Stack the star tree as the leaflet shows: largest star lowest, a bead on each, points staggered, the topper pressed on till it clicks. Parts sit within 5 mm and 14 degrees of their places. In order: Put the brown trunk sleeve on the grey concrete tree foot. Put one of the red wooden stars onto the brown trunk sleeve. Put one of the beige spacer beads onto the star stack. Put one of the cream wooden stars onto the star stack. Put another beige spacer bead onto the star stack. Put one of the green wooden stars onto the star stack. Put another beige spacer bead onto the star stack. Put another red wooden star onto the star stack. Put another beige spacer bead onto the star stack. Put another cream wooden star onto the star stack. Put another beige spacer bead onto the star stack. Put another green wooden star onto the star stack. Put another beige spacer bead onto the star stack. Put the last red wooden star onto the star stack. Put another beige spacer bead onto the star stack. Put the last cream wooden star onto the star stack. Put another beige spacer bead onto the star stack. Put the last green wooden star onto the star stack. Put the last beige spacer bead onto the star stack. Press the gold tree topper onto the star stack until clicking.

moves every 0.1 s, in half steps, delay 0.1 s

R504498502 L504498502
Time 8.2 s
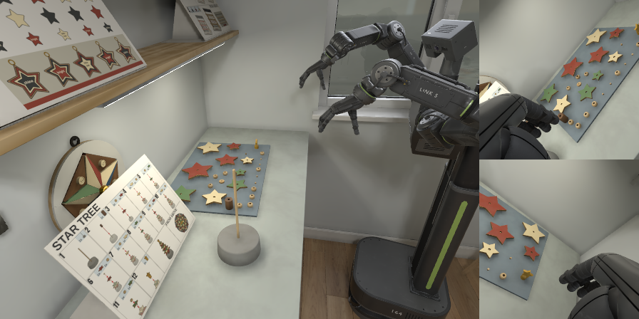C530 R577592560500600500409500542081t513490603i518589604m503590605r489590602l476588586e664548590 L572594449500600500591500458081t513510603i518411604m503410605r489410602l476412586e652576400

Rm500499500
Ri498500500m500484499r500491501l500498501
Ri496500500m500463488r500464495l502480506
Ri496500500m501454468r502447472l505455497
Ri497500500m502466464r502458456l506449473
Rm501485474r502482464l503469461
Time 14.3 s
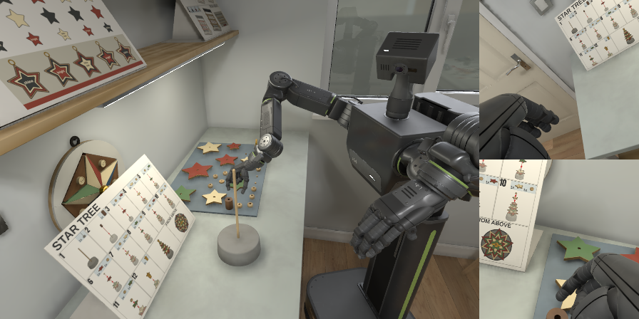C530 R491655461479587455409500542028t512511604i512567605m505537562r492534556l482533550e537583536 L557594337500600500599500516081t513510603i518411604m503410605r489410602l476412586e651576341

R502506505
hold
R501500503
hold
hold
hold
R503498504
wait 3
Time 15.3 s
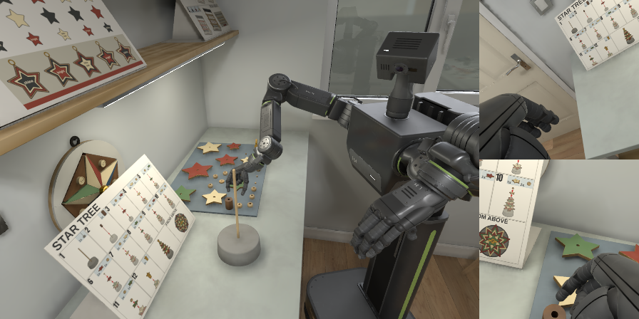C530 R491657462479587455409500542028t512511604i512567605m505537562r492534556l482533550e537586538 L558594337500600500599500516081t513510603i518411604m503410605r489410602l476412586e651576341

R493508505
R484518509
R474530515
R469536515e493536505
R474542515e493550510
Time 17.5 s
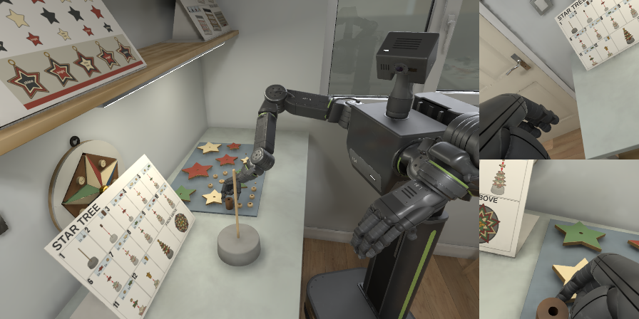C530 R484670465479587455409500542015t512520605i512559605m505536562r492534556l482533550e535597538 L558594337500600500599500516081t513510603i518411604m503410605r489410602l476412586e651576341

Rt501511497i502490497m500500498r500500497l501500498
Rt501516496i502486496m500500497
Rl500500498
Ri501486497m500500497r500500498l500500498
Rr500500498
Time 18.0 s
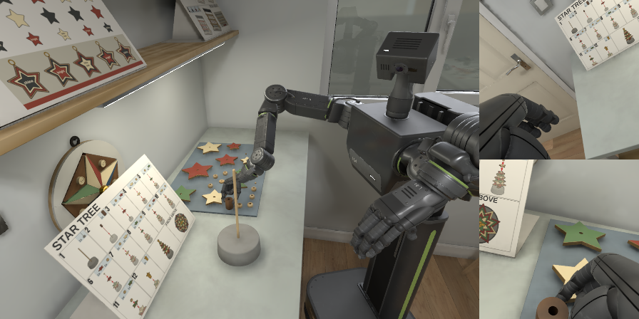C530 R484670465479587455409500542013t513522604i513558605m505537560r492534553l482533548e535597538 L558594337500600500599500516081t513510603i518411604m503410605r489410602l476412586e651576341

R501492503i502486496m500500497r500500498l501500498
R501480503
R502460501m500500497r500500498l500500498
R503440499
R503418495500494500500
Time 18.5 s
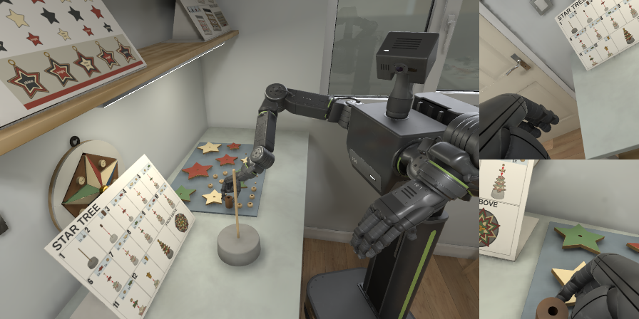C530 R484666465479587455409500542013t513522604i513557605m505537555r492533550l482533545e536594539 L557594337500600500599500516081t513510603i518411604m503410605r489410602l476412586e651576341

R503400486500486500500m500501498r500501498l500501499e519440510
R504386475500476500500e523434508
R505378464500468500500e525432504
R506374455500460500500e524436502
R506372451500456500500r500501499l500501499e524440497
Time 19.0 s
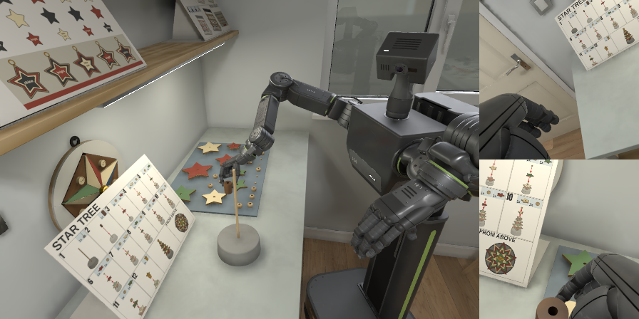C530 R484646461484587453405500532013t513522604i513557605m505538553r492534548l482534544e539584541 L558594337500600500599500516081t513510603i518411604m503410605r489410602l476412586e651576341

R507372449497456501500e521446491
R507372449497456501500
R507372449497456501500
R507374449500454500500
R508374447500454500500
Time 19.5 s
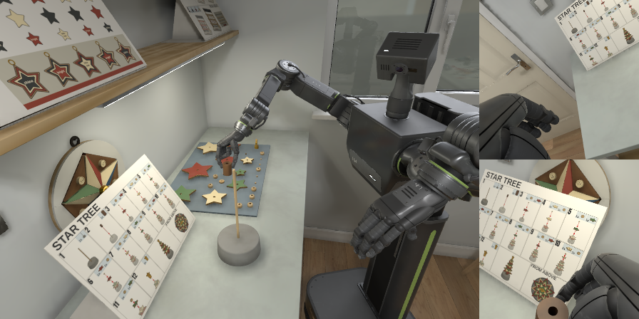C530 R486617449501587450400500497013t513522604i513557605m505538553r492535547l482535543e544571538 L558594337500600500599500516081t513510603i518411604m503410605r489410602l476412586e651576341

R507374445500454500500
R508378443497456501500
R510386444497460501500
R510404444497468501500
R510424447497478501500
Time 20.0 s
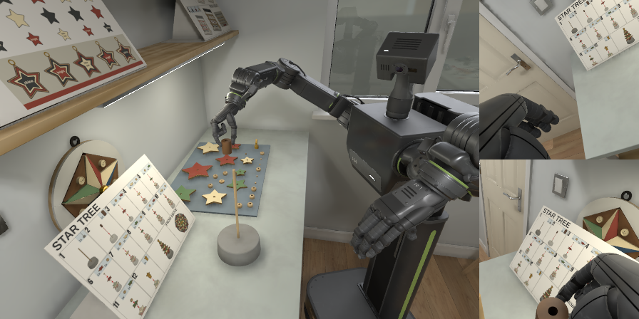C530 R487593437516587453405500469013t513522604i513557605m505538553r492535547l482535543e541570530 L557594337500600500599500516081t513510603i518411604m503410605r489410602l476412586e651576341

R510450447499486502500
R510476447
R509502453500496500500e496494457
R508524464
R505538478
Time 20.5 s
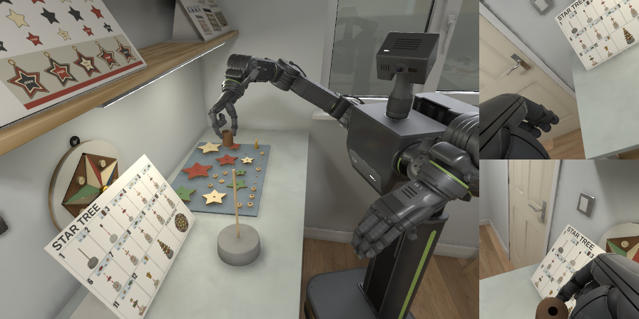C530 R489584426521587455409500458013t513522604i513557605m505538553r492535547l482535543e540568518 L558594337500600500599500516081t513510603i518411604m503410605r489410602l476412586e651576341

R503542490
R503534499
hold
R503508504
hold
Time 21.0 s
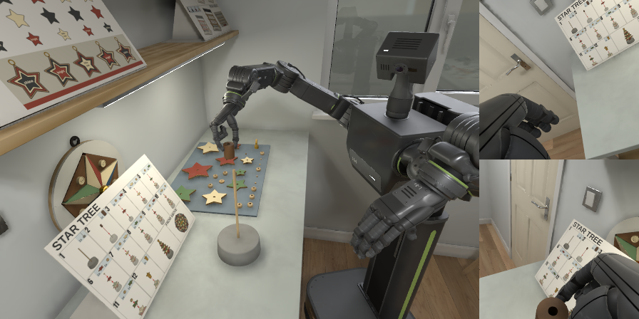C530 R490591422521587455409500458013t513522604i513557605m505538553r492535547l482535543e538569517 L557594337500600500599500516081t513510603i518411604m503410605r489410602l476412586e651576341

hold
hold
R508498489
R513500475
R516502466
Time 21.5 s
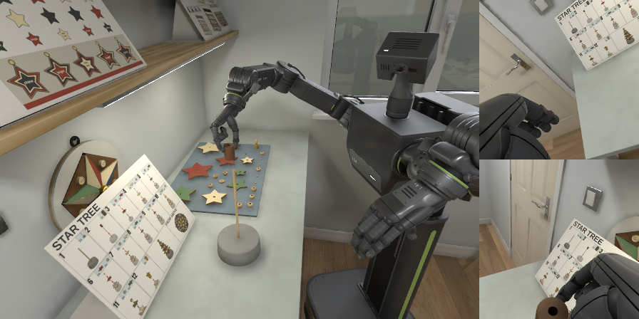C530 R490591421521587455409500458013t513522604i513557605m505538553r492535547l482535543e538569517 L557594337500600500599500516081t513510603i518411604m503410605r489410602l476412586e651576341

R516506466
R513514475
R509518487
R506516497
hold
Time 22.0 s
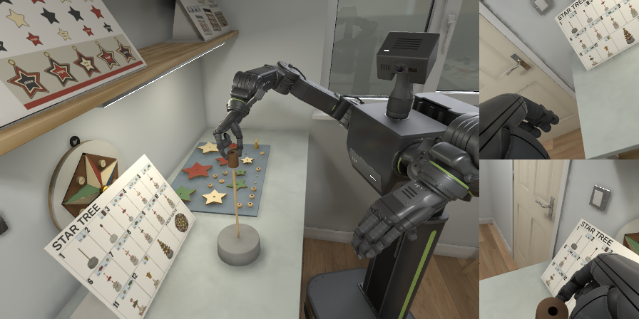C530 R493594415521587455409500458013t513522604i513557605m505538553r492535547l482535543e538569512 L558594337500600500599500516081t513510603i518411604m503410605r489410602l476412586e651576341

hold
hold
hold
R501502503
R500506504
R500510504
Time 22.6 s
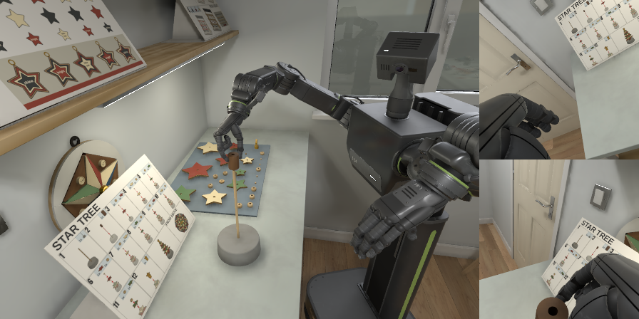C530 R493595415521587455409500458013t513522604i513557605m505538553r492535547l482535543e538570513 L558594337500600500599500516081t513510603i518411604m503410605r489410602l476412586e651576341

R503512504
R503512504
R503514504
R503520504
R501530503
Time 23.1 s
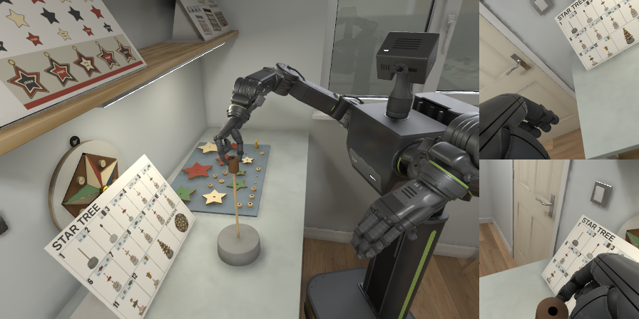C530 R493599415521587455409500458013t513522604i513557605m505538553r492535547l482535543e537571513 L558594337500600500599500516081t513510603i518411604m503410605r489410602l476412586e651576341

R501546503e496508503
R501564503502500501500e494514503
R503584504e491522504
R503602504e486530504
R503616504
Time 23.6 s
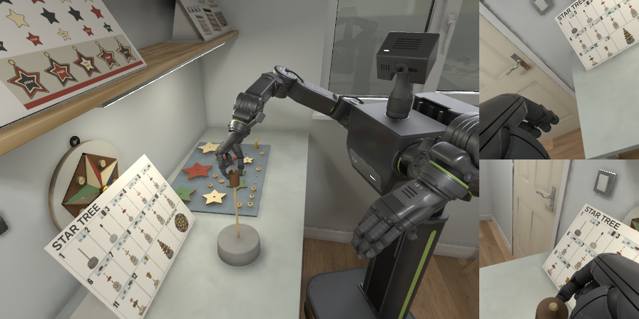C530 R492611415521587455409500458013t513522604i513557605m505538553r492535547l482535543e536573514 L558594337500600500599500516081t513510603i518411604m503410605r489410602l476412586e651576341

R503624504
R503628504
R503630504
R501624503
R503616504e485544481
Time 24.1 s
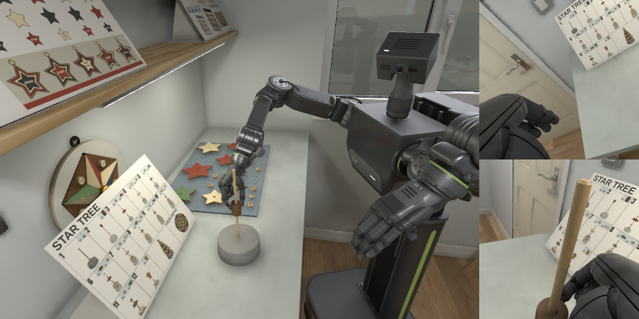C530 R492638415521587455409500458013t513522605i513557605m505538553r492535547l482535543e532582514 L558594337500600500599500516081t513510603i518411604m503410605r489410602l476412586e651576341

R504598502
R504582502
R504562502
R501544503
R501524503
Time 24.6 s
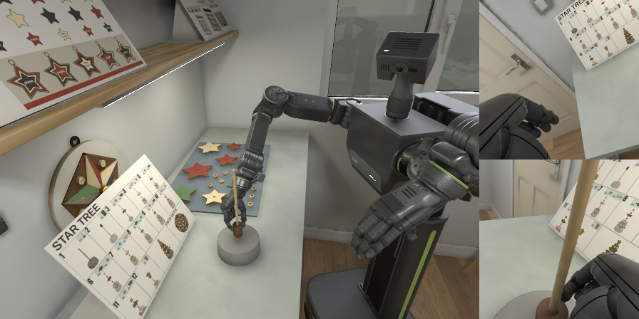C530 R492657415521587455409500458013t513522605i513557605m505538553r492535547l482535543e530591511 L557594337500600500599500516081t513510603i518411604m503410605r489410602l476412586e651576341

hold
hold
hold
Rt501511497i501490498r500501500
Rt500504499i500497499
Rt500499500i500501500r500499500
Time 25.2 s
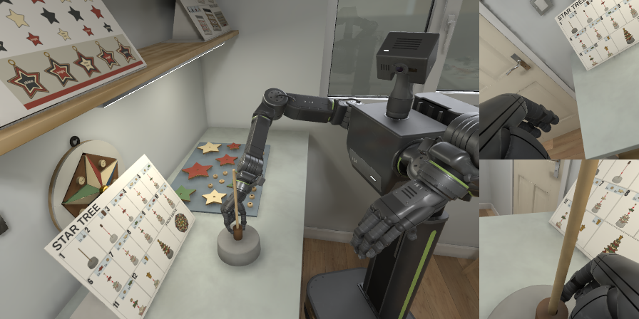C530 R492659415521587455409500458014t513522605i513557605m505538553r492535547l482535543e529593510 L558594337500600500599500516081t513510603i518411604m503410605r489410602l476412586e651576341

R501496503t500499500i500501500r500499500
R503482504t500498500i500501500
R501468507t500498500i500502500
R497464519t500494500i500505500m500500501r500500501l500500501
R490472536t500489500i500511500m500499505l500500502
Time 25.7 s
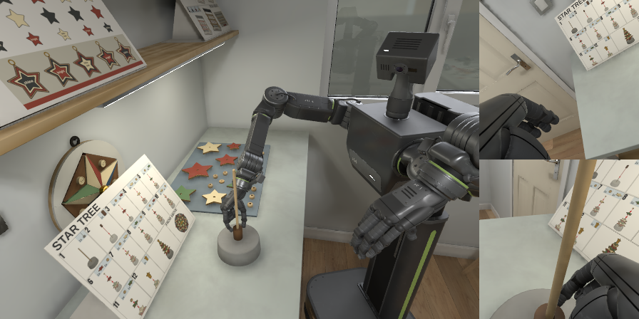C530 R492656416521587455409500458018t513518605i513560605m505538553r492535547l482535543e530591511 L557594337500600500599500516081t513510603i518411604m503410605r489410602l476412586e651576341

R483482557t500485500i500516500m500500505r500499505l500499503
R477490576500502500500t500483500i500518500m500500505r500499504l501498505e508494557
R470498599500508500500t500483499i500517499m500500505e512494570
R466502615500514500500t500487499i500511499r500500502l500500502e517496579
R462506627503522499500l500500502e520496581
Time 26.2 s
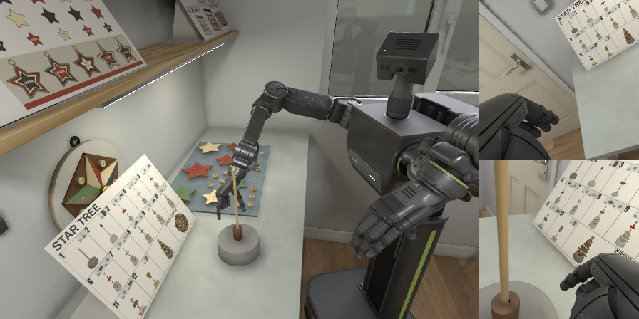C530 R486653433519587454408500462057t513493604i513587605m505537561r492534553l482533548e532589524 L557594337500600500599500516081t513510603i518411604m503410605r489410602l476412586e651576341

R461508631504528500500m500500501r500500502e525498581
R461510633504534500500e525518584
R460510635504536500500i500501500r500500502e528524583
R457510636504536500500e530520575
R458510634504536500500
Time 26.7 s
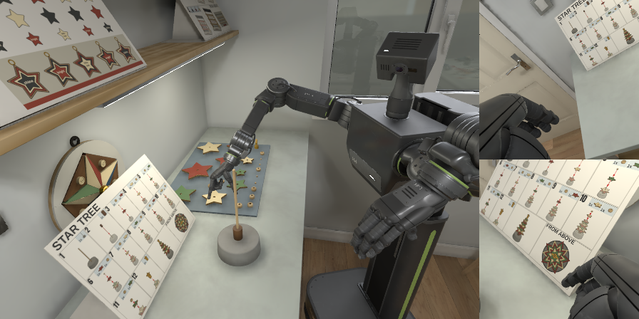C530 R478655458509588454402500482059t513491604i513588604m505537562r492534555l482533550e537590539 L558594337500600500599500516081t513510603i518411604m503410605r489410602l476412586e651576341

R458512634504536500500
R461512633504536500500e531526557
R460512635505536498500e531526553
R458510634507536499500
R458510634506538501500
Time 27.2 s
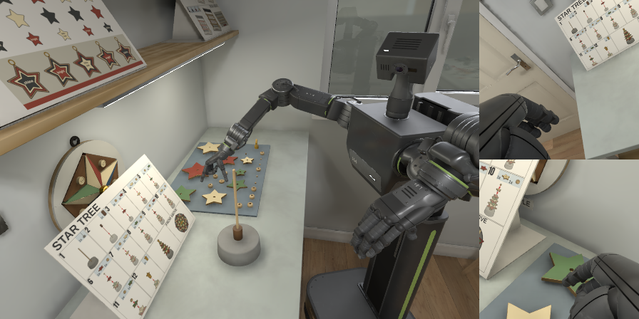C530 R467658489496590456401501511060t513491604i513588604m505537562r492534556l482533550e545595555 L558594337500600500599500516081t513510603i518411604m503410605r489410602l476412586e651576341

R459510632506538501500
R459510632504536500500
R460510630504532500500
R462510622504526500500
R464508610504518502500
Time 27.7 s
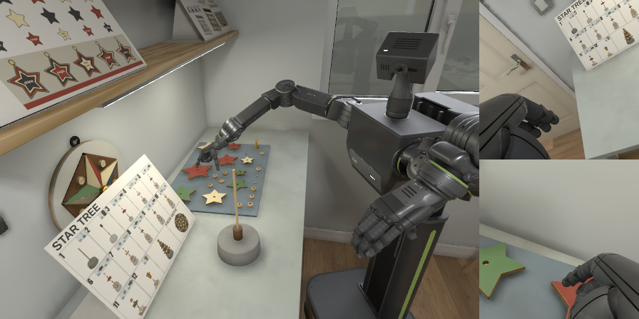C530 R458660514487591461406501533060t513491604i513588604m505537562r492534556l482533550e549598560 L558594337500600500599500516081t513510603i518411604m503410605r489410602l476412586e651576341

R472506591502510501500
R477504572502506501500
R487500545
R495500522
hold
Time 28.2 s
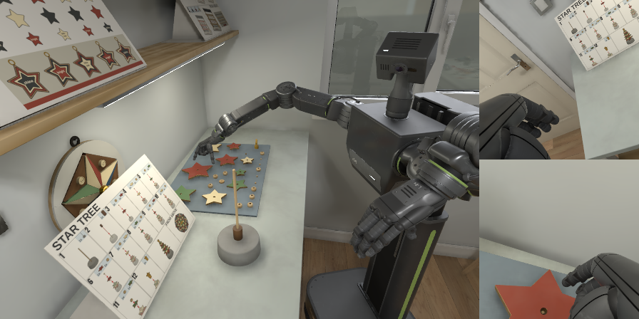C530 R453662531484591463408500539060t513491604i513588604m505537562r492534556l482533550e550600562 L557594337500600500599500516081t513510603i518411604m503410605r489410602l476412586e651576341

hold
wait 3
R501498498
hold
hold
R503498499
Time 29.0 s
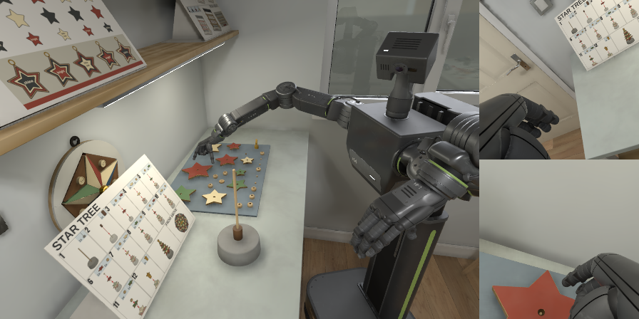C530 R452662531484591463408500540060t513491604i513588604m505537562r492534556l482533550e550601562 L557594337500600500599500516081t513510603i518411604m503410605r489410602l476412586e651576341

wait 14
R494508503
R484518509
R475530514500502500500
R471536516
R475542514
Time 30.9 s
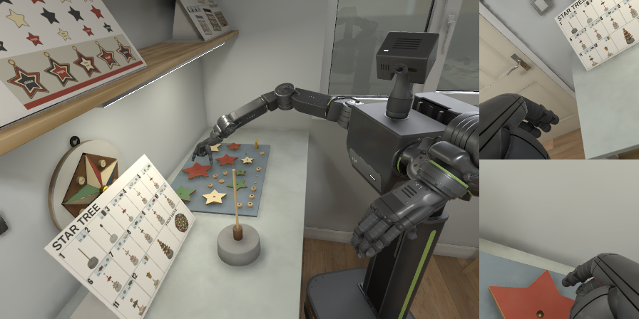C530 R450664532484591463408500540060t513491604i513588604m505537562r492534556l482533550e548602560 L558594337500600500599500516081t513510603i518411604m503410605r489410602l476412586e651576341

R483544511499502502500
R492540507
R498532504
R502520501
R502510501
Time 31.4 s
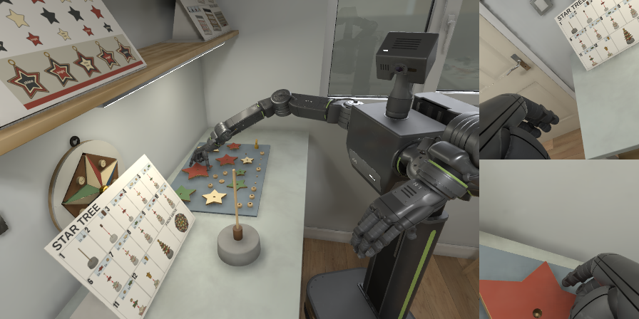C530 R446674534483591462409500541060t513491604i513588604m505537562r492534556l482533550e544608555 L557594337500600500599500516081t513510603i518411604m503410605r489410602l476412586e651576341

hold
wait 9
Rt500505501i500495501
Rt500508501i500491501
hold
R502496501i500496501
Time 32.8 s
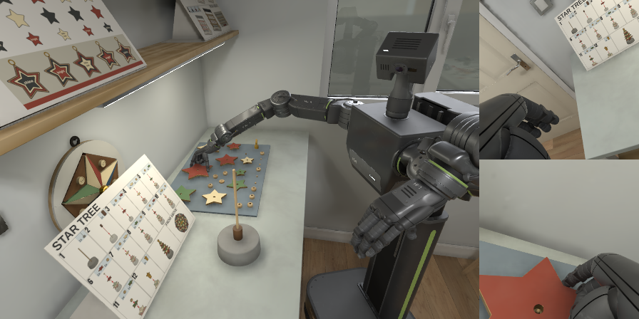C530 R446675534483591463409500541054t513494604i513584605m505537562r492534556l482533550e544608555 L557594337500600500599500516081t513510603i518411604m503410605r489410602l476412586e651576341

Rt500510502i500491502m500500499r500500498l500500499
Rt500516503i500484503m500500497l500500498
R503498499t500517503i500482503r500500497l501500498
Rt501518502i501482502m500500497l501500498
Rm500500497r500500498l501500498
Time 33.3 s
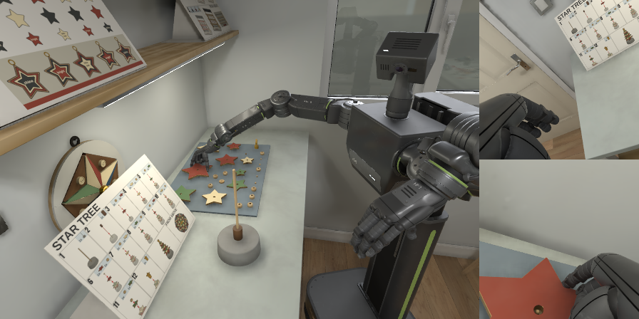C530 R446674534483591463409500541053t513495605i512583605m505537559r492534553l482533548e544608555 L557594337500600500599500516081t513510603i518411604m503410605r489410602l476412586e651576341

R502488501r499500498l500500498
R502472501m500500497r499500498l500500498
R504450497
R506430492m500500498r500500498l500500498
R512416477500496500500m500500498r500501498
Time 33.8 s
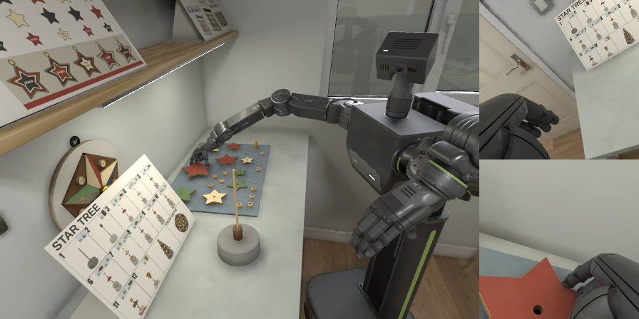C530 R446671534483591463409500541052t513495605i513582605m505537555r491534550l482533546e545606556 L557594337500600500599500516081t513510603i518411604m503410605r489410602l476412586e651576341

R516408461498492499500
R524408438498484499500
R533412418498476499500
R538414404498470499500m500501499r500501499l500501499
R540416399498466499500
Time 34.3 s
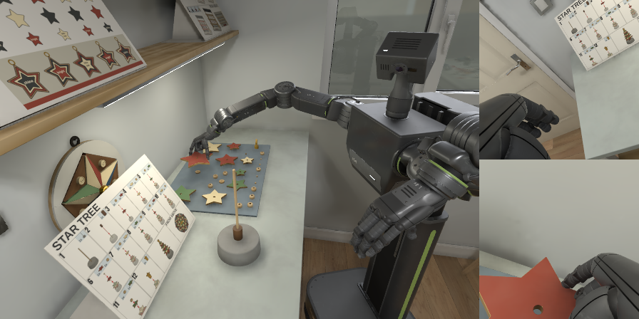C530 R450651522487591461405500532052t513495605i513582605m505537553r492534549l482533544e548597559 L557594337500600500599500516081t513510603i518411604m503410605r489410602l476412586e651576341

R540416395498464499500
R541418393498462499500e496468486
R541416393498462499500e491466479
R541418393496460498500e488470476
R541416393496462498500e485470469
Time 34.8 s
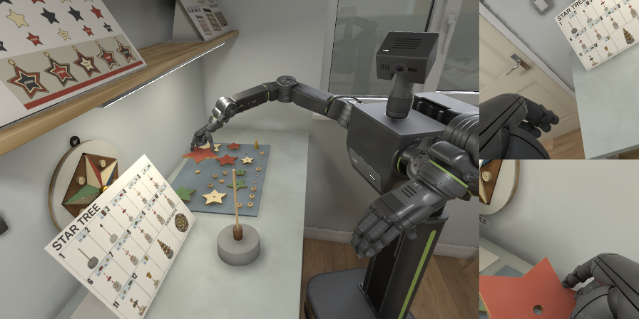C530 R459633500498591458400500507053t513495605i513582605m505538553r492535548l482534543e547590557 L557594337500600500599500516081t513510603i518411604m503410605r489410602l476412586e651576341

R541416393498462499500
R540416395497462501500
R540416395497462501500
R540418395496462498500
R540418395496462498500
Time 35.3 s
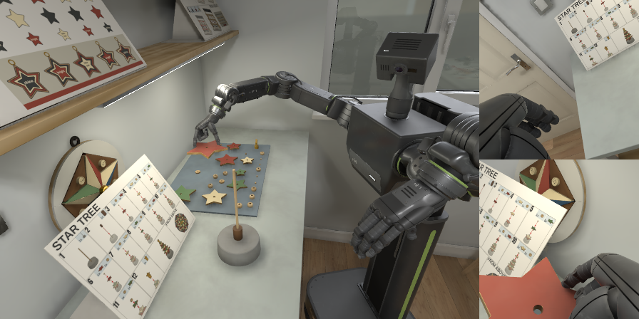C530 R466617480508590458402500482053t513495605i513582605m505538553r492535548l482534543e544586550 L557594337500600500599500516081t513510603i518411604m503410605r489410602l476412586e651576341

R540420395496462498500
R541422393497462501500e473468427
R543426389497462501500
R544432388497462501500
R547444382497464501500
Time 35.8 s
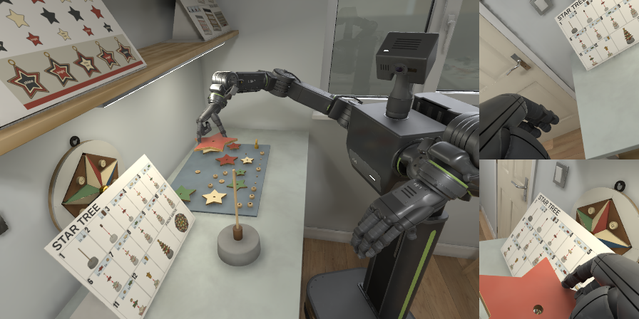C530 R476599454521590461412501453053t513495605i513582605m505538553r492535548l482534543e538578533 L557594337500600500599500516081t513510603i518411604m503410605r489410602l476412586e651576341

R546456380496468498500
R548472381498474499500
R545484386498480499500
R541496402497488501500
R534502419497494501500e501492444
